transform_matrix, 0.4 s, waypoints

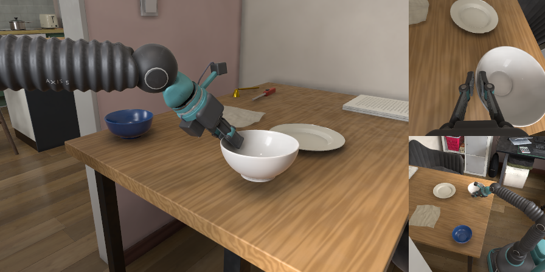R 406 -392 80, 56 -45 -70, -45 -87 19, 11. Camera -169 -537 322, 87 32 -37, 34 -94 0
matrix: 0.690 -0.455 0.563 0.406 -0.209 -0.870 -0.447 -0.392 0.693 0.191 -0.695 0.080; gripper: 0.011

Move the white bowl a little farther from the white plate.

matrix: 0.683 -0.456 0.570 0.406 -0.226 -0.875 -0.429 -0.390 0.694 0.164 -0.701 0.060; gripper: 0.000
